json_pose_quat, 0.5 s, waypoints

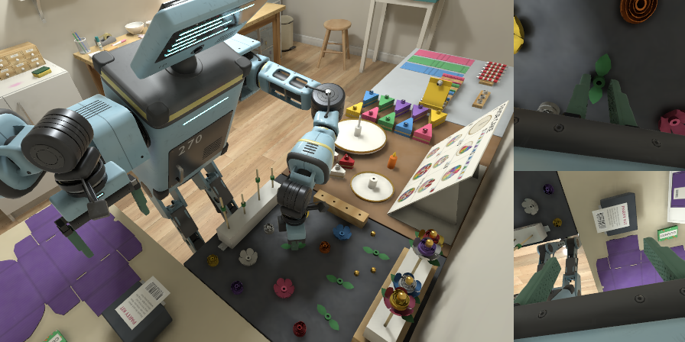R 321 -381 364, 0 0 -100, 0 -100 0, 110. L 472 -16 24, 0 1 -100, 68 -73 -1, 24. Base. Camera 772 -450 819, -51 52 -68, 76 65 -7
{"right": {"position": [0.321, -0.381, 0.364], "rotation": [0.000, -1.000, 0.000, -0.001], "gripper": 0.110}, "left": {"position": [0.472, -0.016, 0.024], "rotation": [0.004, -0.931, -0.365, -0.002], "gripper": 0.024}, "base": [0.000, 0.000, 0.000]}

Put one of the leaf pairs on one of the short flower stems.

{"left": {"position": [0.472, -0.016, 0.012], "rotation": [0.004, -0.930, -0.368, -0.002], "gripper": 0.015}}
